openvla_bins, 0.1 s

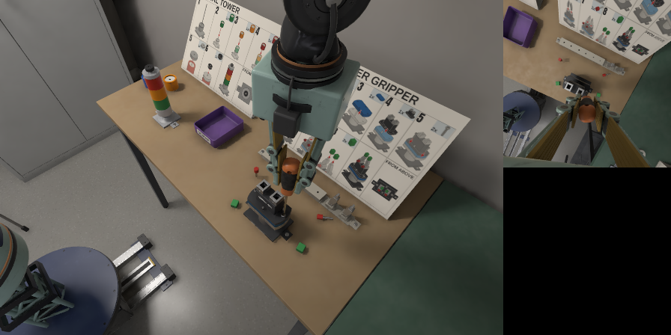R 74 17 543, 2 61 80, 88 37 -30, 31. Base. Camera 687, -1 -60 -80

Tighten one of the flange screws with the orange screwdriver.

128 128 128 128 146 153 0 128 128 128
